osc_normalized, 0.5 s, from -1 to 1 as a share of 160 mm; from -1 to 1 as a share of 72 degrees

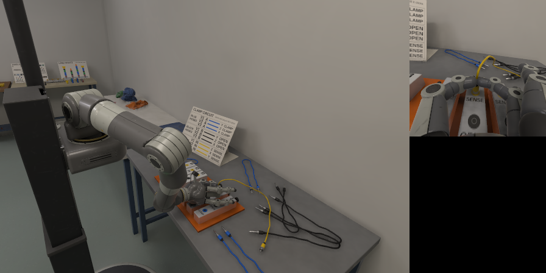R 531 -187 952, 99 -7 -15, -5 -100 8, 0, tips 0 -14 160, 30 95 176, 0 8 162, -30 95 176. Base. Camera -81 -865 1619, 56 72 -41, 80 -60 3

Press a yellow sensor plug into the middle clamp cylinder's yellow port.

[-0.038, 0.009, 0.084, 0.015, 0.024, 0.017, 0.86, 0.000, -0.163, 0.069, 0.000, 0.149, -0.090, 0.000, 0.243, 0.116, 0.000, 0.148, -0.083, 0.000, 0.000, 0.000]
